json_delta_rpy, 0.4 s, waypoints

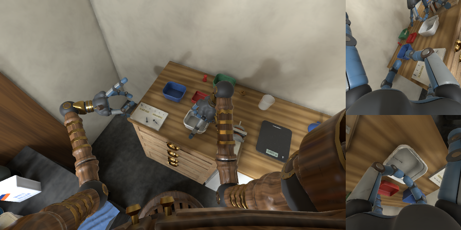R 535 -275 91, 14 16 -98, 66 72 21, 5, tips 0 -12 163, 133 0 167, 0 12 164, -135 0 167. L 667 85 196, 12 -98 -17, -99 -12 -1, 23, tips 0 22 179, 146 0 158, 0 -21 179, -146 0 157. Base. Head -13 58. Camera 102 -15 911, 51 -12 -85, -22 -98 0

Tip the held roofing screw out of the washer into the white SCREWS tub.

{"right": {"position": {"x": 3.6, "y": 3.4, "z": 35.8}, "rotation": {"roll": -0.4, "pitch": -4.6, "yaw": 0.2}, "grip": 0.00, "thumb": {"thumb_x": 0.0, "thumb_y": 2.0, "thumb_z": -1.0}, "index": {"index_x": 0.9, "index_y": 0.0, "index_z": -0.4}, "middle": {"middle_x": 1.0, "middle_y": -5.0, "middle_z": -4.0}, "ring": {"ring_x": -0.7, "ring_y": 0.0, "ring_z": -0.7}}, "left": {"position": {"x": 0.7, "y": -0.1, "z": -0.3}, "thumb": {"thumb_x": 0.0, "thumb_y": 0.1, "thumb_z": 0.0}, "index": {"index_x": -0.3, "index_y": 0.0, "index_z": 0.3}, "middle": {"middle_x": 0.0, "middle_y": -0.5, "middle_z": 0.0}, "ring": {"ring_x": 0.7, "ring_y": 0.0, "ring_z": 0.8}}, "head": {"pan": 0.1, "tilt": -0.1}}
